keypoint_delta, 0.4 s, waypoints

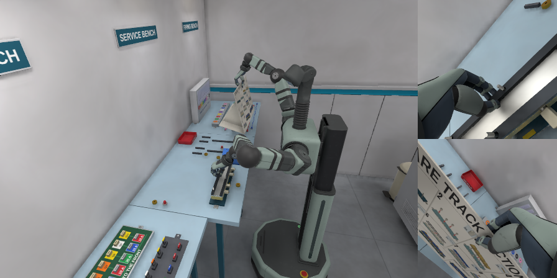R 205 457 1604, 24 97 -7, -94 25 25, 0, tips 13 31 104, 18 41 105, 3 42 105, -10 40 102. L 7 770 996, 0 100 7, 97 2 -25, 9, tips 12 -27 105, 20 -48 106, 5 -48 105, -8 -36 47. Base. Camera 842, -3 48 88, 100 6 0

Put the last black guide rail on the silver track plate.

R501499499499500500499500500t502526487i497481489m500498499r501496498 L501504499491499502508499498t502478492i498511496m500509496r500500500 B500500500
